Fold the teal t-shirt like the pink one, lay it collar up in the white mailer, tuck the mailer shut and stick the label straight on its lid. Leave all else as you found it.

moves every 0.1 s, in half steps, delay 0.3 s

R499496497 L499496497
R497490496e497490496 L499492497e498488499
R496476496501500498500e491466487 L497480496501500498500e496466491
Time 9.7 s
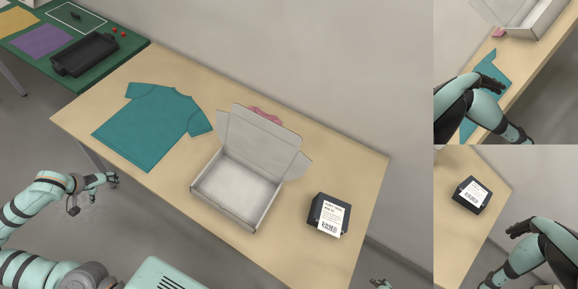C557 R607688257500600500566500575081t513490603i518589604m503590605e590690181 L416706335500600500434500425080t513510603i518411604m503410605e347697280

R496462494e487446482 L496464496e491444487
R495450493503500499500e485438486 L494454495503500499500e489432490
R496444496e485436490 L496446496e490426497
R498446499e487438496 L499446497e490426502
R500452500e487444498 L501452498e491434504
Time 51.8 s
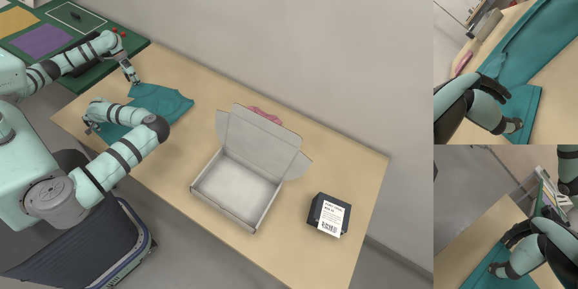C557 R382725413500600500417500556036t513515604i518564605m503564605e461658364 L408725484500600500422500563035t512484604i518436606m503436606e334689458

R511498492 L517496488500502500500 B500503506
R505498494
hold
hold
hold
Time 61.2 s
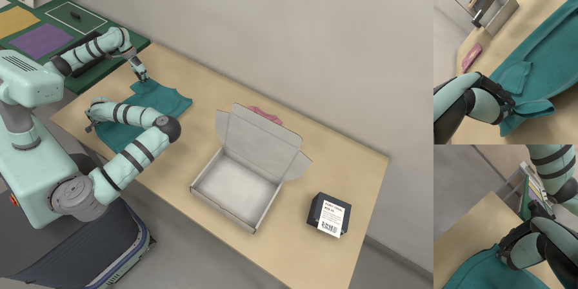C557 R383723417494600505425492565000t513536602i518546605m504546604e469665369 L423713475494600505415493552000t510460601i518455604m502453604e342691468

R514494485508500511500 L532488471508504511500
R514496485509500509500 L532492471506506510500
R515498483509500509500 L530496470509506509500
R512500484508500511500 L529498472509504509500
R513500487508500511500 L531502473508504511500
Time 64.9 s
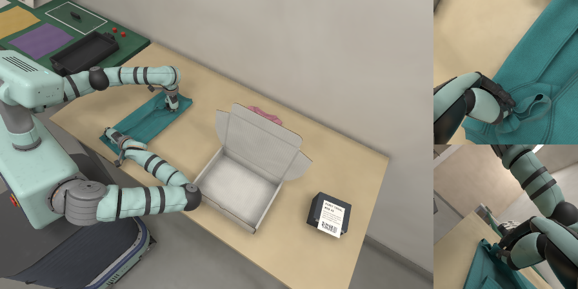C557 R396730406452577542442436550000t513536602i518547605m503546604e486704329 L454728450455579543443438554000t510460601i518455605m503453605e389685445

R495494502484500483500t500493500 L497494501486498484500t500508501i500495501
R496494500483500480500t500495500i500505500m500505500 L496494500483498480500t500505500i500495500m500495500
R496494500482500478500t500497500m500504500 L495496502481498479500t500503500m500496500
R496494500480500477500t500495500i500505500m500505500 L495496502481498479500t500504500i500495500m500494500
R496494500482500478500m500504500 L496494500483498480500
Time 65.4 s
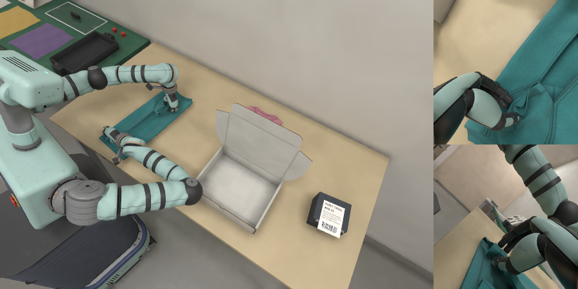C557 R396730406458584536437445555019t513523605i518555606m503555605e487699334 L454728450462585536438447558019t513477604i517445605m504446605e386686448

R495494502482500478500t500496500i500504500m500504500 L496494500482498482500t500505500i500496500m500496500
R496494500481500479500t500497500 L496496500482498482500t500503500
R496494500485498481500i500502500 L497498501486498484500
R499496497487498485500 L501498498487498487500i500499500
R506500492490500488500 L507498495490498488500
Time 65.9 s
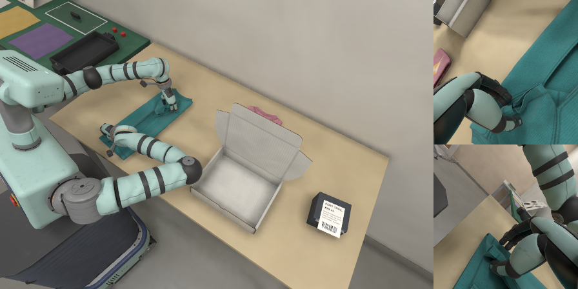C557 R397730406477595520428470563030t513518604i518561605m503561605e485684346 L454727449479596520429471564030t513482604i518439605m504439605e378692454

R511500487492500489500 L512500490492496489500
R512498484492500489500 L513500487492496489500
R514498485492500489500 L516500486492496489500
R513498487491500491500 L515500487492496489500
R514500485491500491500e498470499 L515500487493496492500
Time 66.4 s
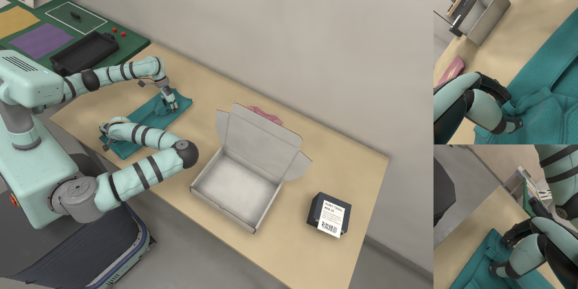C557 R398730405491599508425487565034t513516604i518563605m503562605e483673352 L456728449491599508425488565033t513484604i518438605m504438605e374697455

R514498485493500492500 L516500486495498493500
R515496483 L519498485
R515496483 L520498483
R515496483 L520496483
R514496485 L517496484
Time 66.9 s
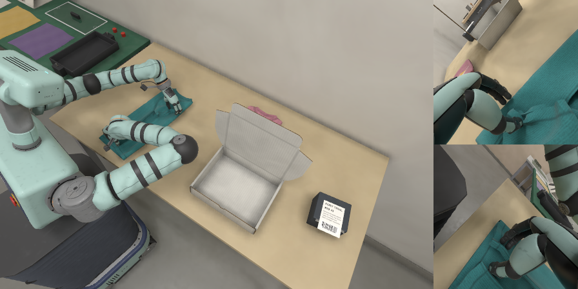C557 R403731401499600501424499565034t513516604i518563605m503562605e482665352 L461729445499600501422499563033t513484604i518438605m504438605e375701453

R512494484 L516496486
R512494486 L515496487
R511490487t500497500i500503500m500503500 L512494488t500503500i500497500m500497500
R509486491 L509490491
R508482493 L503484495t500503500
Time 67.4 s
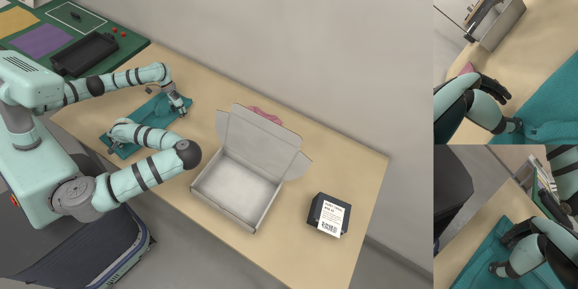C557 R407730396499600500424499565034t513516604i518563605m503562605e485664346 L467729441499600500422499563033t513484604i518438605m504438605e380699449

R509480491 L501482498498498499500
R512478490498502499500 L500480500498496499500
R516476490498506499500 L496478503500492500500
R521474490501512498500 L492476507500488500500
R523474489501516498500 L488474510500482500500
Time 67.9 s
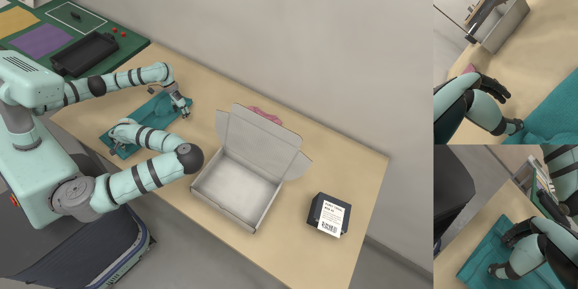C557 R411726394499600500424499565039t512514604i518565605m503565605e487660341 L470727439500600500422500563039t512486604i518435605m504435605e382697448

R523474489500518500500 L484472514500478500500
R527474491500520500500 L479470519501478498500
R530474493500520500500 L477470524500478500500
R531474495500520500500 L472472529500476500500
R532474498498522499500 L469472531500474500500
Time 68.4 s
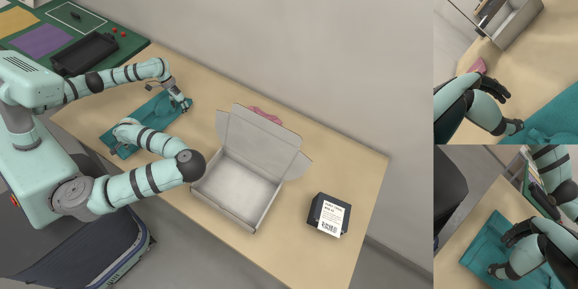C557 R417720391500600500433500574039t512513604i518565605m503565605e489655331 L468721442500600500414500551039t512487604i518435605m504435605e379695452

R534474499498522499500 L466474537500474500500
R535476502500522500500 L464476540500476500500
R535480506500522500500 L462478541500476500500
R536482509500522500500 L461480543500474500500
R536482513501522498500 L460484545499474502500
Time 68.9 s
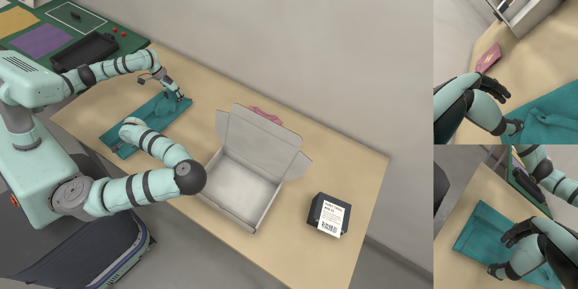C557 R427713390500600500449500586039t512513604i518565605m503565605e489650320 L461714451500600500404500529039t512487604i518435605m504435605e370693459

R533484514499520497500 L460488545499476502500
R530488515498520499500 L460492545500476500500
R529490519500522500500 L463494544500478500500
R526492520501520498500 L463496542500478500500
R523494521501518498500 L467500539500478500500
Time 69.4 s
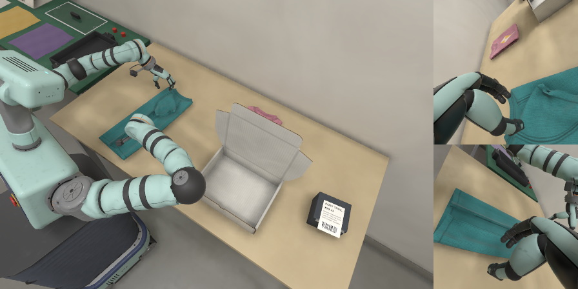C557 R437709393500600500468500595039t512513604i518565605m503565605e488647314 L450709463500600500400500505039t512487604i518435605m504435605e358691465

R521494521500518500500 L471502537500480500500
R514496516500514500500 L478500527502484501500
R506496505
hold
L499496497
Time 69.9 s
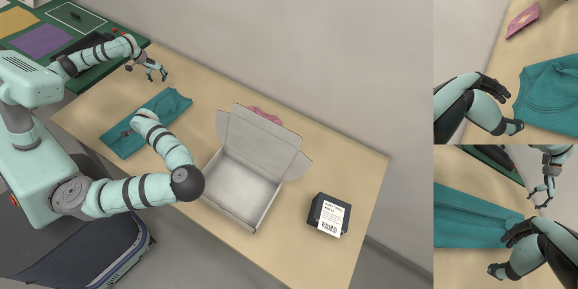C557 R445707399499600500487500599039t512513604i518565605m503565605e488647316 L441710475500600500401500484039t512487604i518435605m504435605e349690468

hold
R498498499
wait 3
R509496513500504500500t500503500i500498500m500499500 L499498502500496500500t500497500i500502500m500501500
R518496531500510500500t501508499i500495499m500498499e499498524 L501500507500492500500t501492499i500504499m500503499
R526496542500512500500t500503500i500498500m500499500e497500532 L502502510500492500500t500497500i500501500m500501500
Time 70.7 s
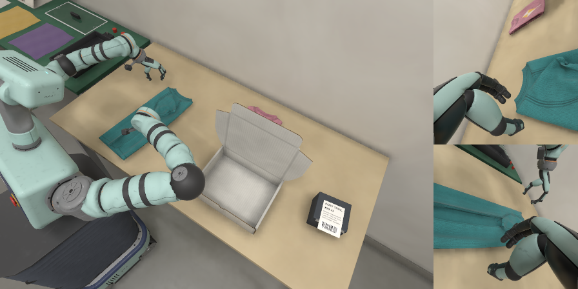C557 R446707400500600500489500599039t512513604i518565605m503565605e488647316 L440710477500600500402500481039t512487604i518435605m504435605e348690468

R530496548501512498500t500499500m500499500e497504537 L500502509500492500500t500501500
R533498554503512499500e496504540 L502504510500490500500
R537498561503514499500e495508547 L505502513500488500500
R537500565501514498500e496514554 L505504513500488500500
R538502568501514498500e490512555 L505506512501490498500
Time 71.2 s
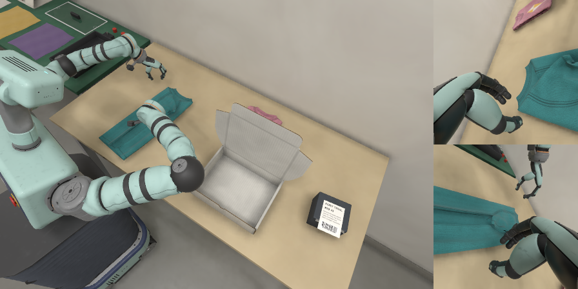C557 R452707409500600499497501600033t513517604i518563605m503564605e488647323 L440711479500600500403500475034t513483604i518436605m504436605e348690468

R539504571503516499500 L508510511501488498500
R538508572503516499500 L511512510500488500500
R536512571503516499500 L513510509502488501500
R534514571503516499500 L516512508502488501500
R531516567501514498500 L515514505500488500500
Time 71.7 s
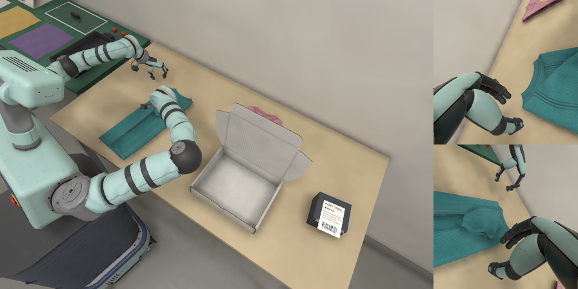C557 R461708426500600499509501600036t513515604i518563605m503564605e485649337 L442713482500600500406500465036t513485604i518436605m504436605e350691467

R529518563501514498500 L513516504501488498500
R526522560503516499500 L513516504501488498500
R522526554503516499500 L514518503500488500500
R519526547504514497500 L515518501502490501500
R517526542502512496500 L513518500502490501500
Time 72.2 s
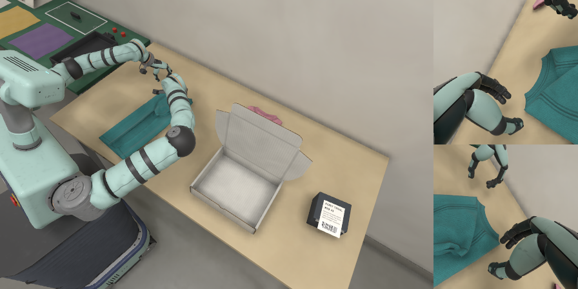C557 R472713448499600499525501597036t513515604i518563605m503564605e480655353 L447718486500600500411500453036t513485604i518436605m504436605e354692466

R514528536501512498500 L511518501501490498500
R508528529503512499500 L509520500501492498500
R505528521503508499500 L508520497500494500500
R505526513501504498500 L506516496500496500500
R502524510501502498500 L504516496
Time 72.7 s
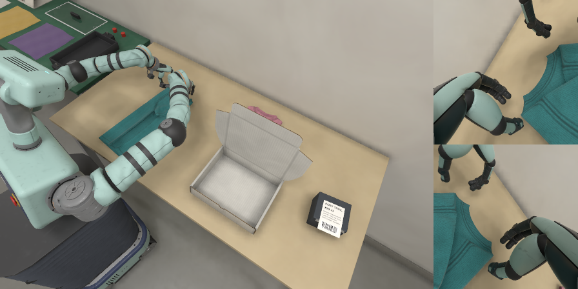C557 R478721461499600499537501593036t513515604i518563605m503564605e472664366 L451724487500600500417500445036t513485604i518436605m504436605e359694464

R499522506 L504514497
R499518502 L501510498
R498516499e488514510 L500510496
R499514497e489512508 L500512496
R498512495 L499512497
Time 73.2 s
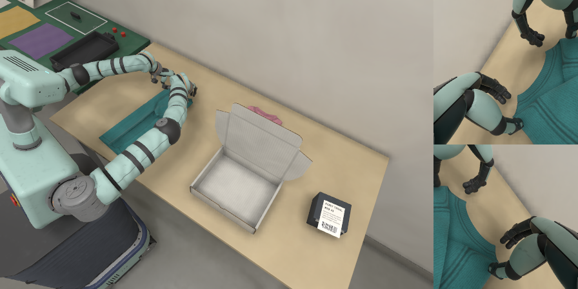C557 R479729466500600500541500591036t513515604i518563605m503564605e467671371 L453730487500600500419500442036t513485604i518436605m504436605e361697462

R498510495 L499510497
R497508496 L499508497
hold
hold
hold
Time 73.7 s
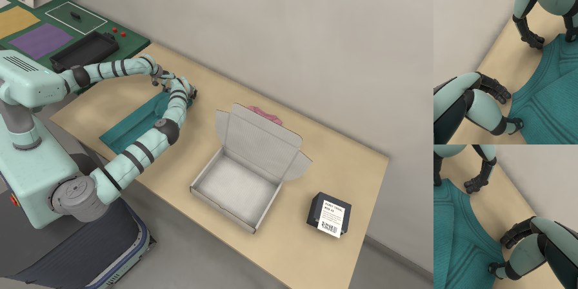C557 R479734467500600500541500591036t513515604i518563605m503564605e466673372 L453734487500600500419500442036t513485604i518436605m504436605e361699462

R503504499496502503500t501498501 L500506500497500505500
R501504498491500504500t501501501i500498500m500498500 L500504500494500508500t500499501i500503500m500503500
R499504497494500504500t501506500i500495500 L498504499t501493499i500505499m500503499
R496504494t501515497i499489498m500495499 L496502496t502483497i500511498m500506498
R496504491t502527492i499482495m500491498 L496502496502500501500t503472491i499517495m500509497
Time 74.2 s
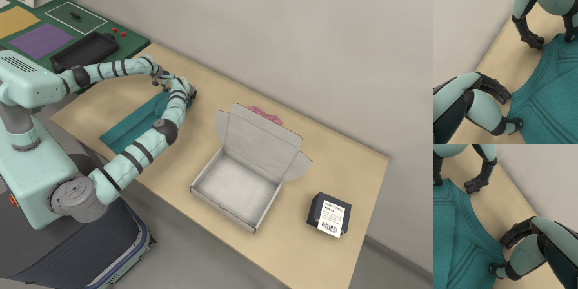C557 R479734466499600498541502591035t512516604i518563605m503564605e464674373 L453734487498600499419498442035t512484604i518436605m504436605e362698461

R499504493t504530489i499480494m500489497 L496502498t503471489i499518494m500510497
R499502493t503523491i500486495m500490498 L495502497t502479491i499514495m500509498
R497498492t502512496i500490497 L494498495t501487495i500511497m500507499
R496498491t501509497m500496500 L494496495
R496498489t501507498i499490497 L494498495t502486494i500513496m500505499
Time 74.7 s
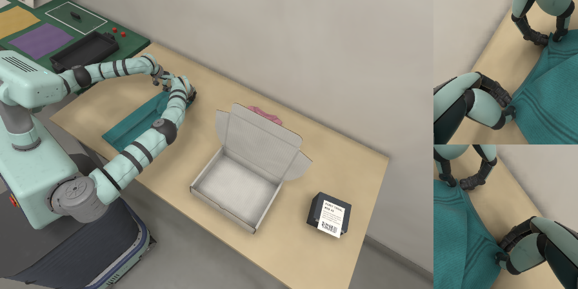C557 R479735466498600495541505591003t514536600i517549602m503555603e464675374 L452735486495600497419494442003t514464599i517450602m504446603e362698461

R496500489i499490497m501496500 L494500495t501487494m500505499
R497500492t501508497i499489496 L494498495t501486494i500514495m500506499
R497500492i499488496m500496499 L496498496
R496500491t501512495i499486495m500495498 L496500496t502483492i500516494m500507498
R496500489t502518491i499482492m500492497 L494500495t502480490i499518493m500508497
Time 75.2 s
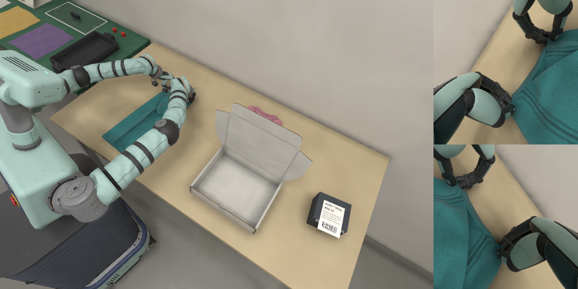C557 R478734465498600496541505591000t514538600i517549604m503550603e466673372 L451735485496600497419495442000t514463600i517450604m504450603e361698462

Ri500482492
L497500496
Rt502515493i496486494 Lt499481491i493514494
Rt504519490i499482492m501492497 Lt501479489i492515493m501508497
Rt504520489i499480491m501491496 Lt502479488i493516492
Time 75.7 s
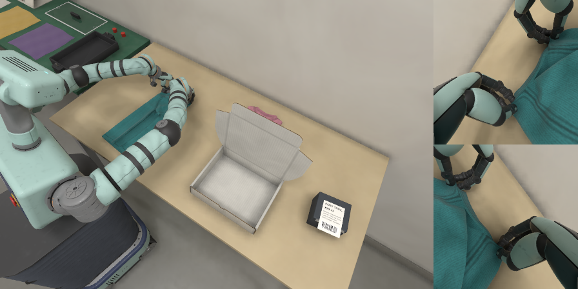C557 R477734463498600496541505591000t514539601i521547604m503548604e467672371 L450734485496600497419495442000t517464602i524452604m503452604e360699462

Rt504521488i499480490 Lt503479488i495518491m501509496
R500502496m500490495 Li496519491
Rt504522488i498480490 Li499520490
hold
Ri498479490
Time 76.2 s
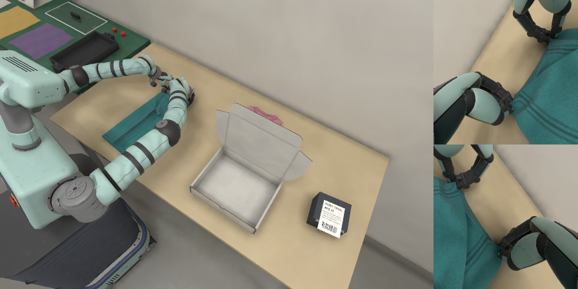C557 R477734463498600496541505591000t512539601i518547605m504547604e467672371 L450734484496600497419495442000t511460601i518452605m504454604e359699462

hold
hold
Rt505523487
Ri498479489m502490495
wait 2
R496496494 L497494496
R494488490 L494484495501500498500
R493478487501498498500 L491476491
R492470485504498497500 L490472488501500498500
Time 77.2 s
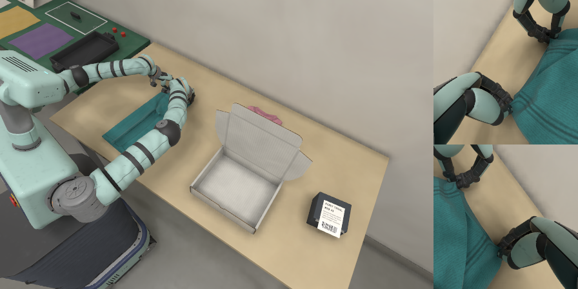C557 R477734463498600496541505591000t512539601i518547605m502547605e467672371 L450734484496600497419495442000t511460601i517452605m504454604e360699462

R488468483 L490468484502500496500
R488466483503500499500 L488466483
R488466483503500499500e506474487 L487466482501502498500
R485464481503500499500 L487464482501502498500
R484462479 L483462480503500499500
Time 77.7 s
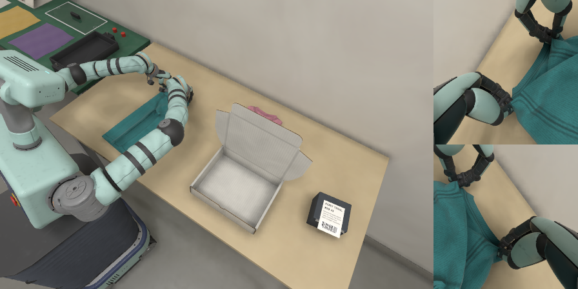C557 R476729461499600497541503591000t512539601i518547605m503546604e471667368 L448729482498600498419497442000t511460601i517452605m504454604e356697464

R483462476502500501500 L482460478504500497500
R481460475503498499500 L483460476
R482462473503498499500 L481460475501500498500
R480460472503500499500 L479460474501500498500
R478462471503500499500 L478462471501502498500
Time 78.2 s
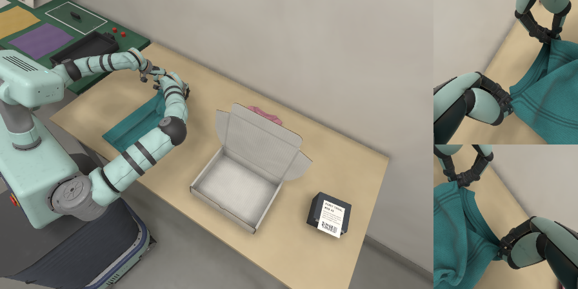C557 R472719456500600500541500591000t512539601i518547605m503546604e473658362 L444719478500600501418501443000t510460601i517452605m504454604e352694466

R477462471 L478464471501502498500
R477464471503500499500 L478464471501500498500
R478466471 L477466471501500498500
R478468471502498501500e502474483 L478468471501500498500
R478472471503498499500 L478470471501500498500e492492503
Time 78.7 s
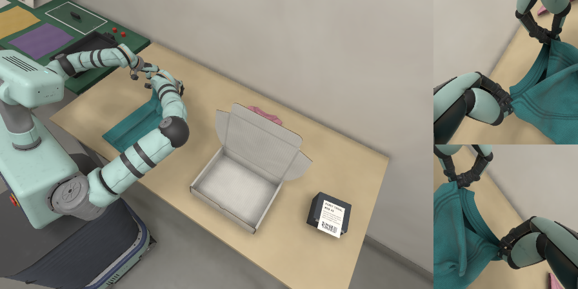C557 R466709449501600503540496592000t512539601i518547605m503546604e476649356 L439709471503600502418504443000t510460601i517452605m504454604e348689468

R478474473 L478472473501502498500
R479476474503500499500 L481478475501502498500
R481478475 L482478478501500498500
R483482476 L482480478501500498500
R484484479500500500500 L484484479503500499500
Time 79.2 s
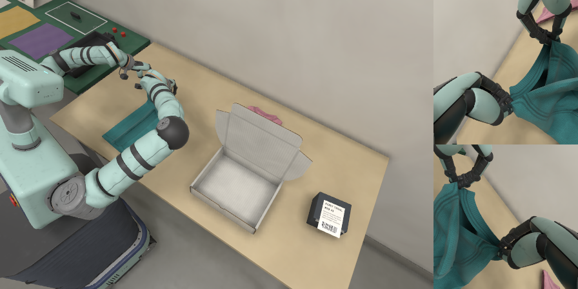C557 R460702442503600506539493592000t512539601i518547605m503546604e476642349 L433701463505600504418507444000t510460601i517452605m504454604e344685469

R491488487 L489490486
R496494494
hold
hold
L499496497
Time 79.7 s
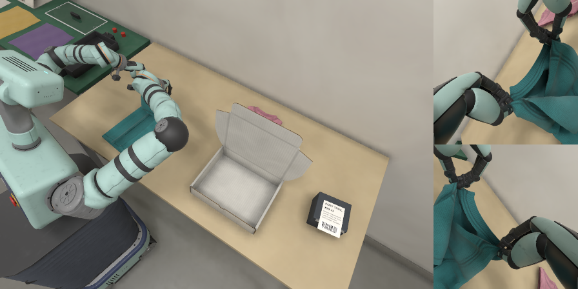C557 R456697437503600508539492592000t512539601i518547605m503546604e477638346 L428697458507600505418509444000t510460601i517452605m504454604e341681470

hold
hold
R500496496 L500494496
hold
hold
hold
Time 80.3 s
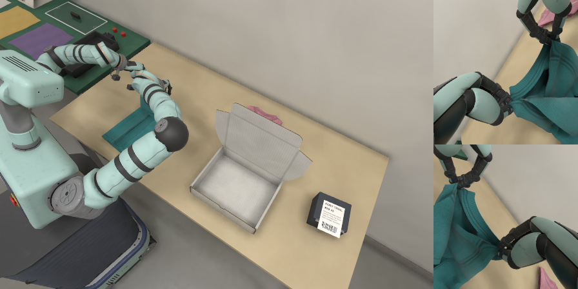C557 R456697437503600507539492592000t512539601i518547605m503546604e477638346 L428697458507600505418508444000t510460601i517452605m504454604e341681470

hold
hold
hold
hold
hold
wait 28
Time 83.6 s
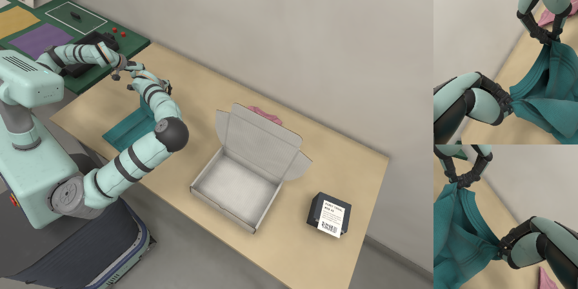C557 R456697436503600507539492592000t512539601i518547605m503546604e477638345 L429697458507600505418508444000t510460601i517452605m504454604e341681470

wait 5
Li499521490
hold
hold
Lt505478488
Lm500509496
hold
Lt506478487m500510495
B497500500
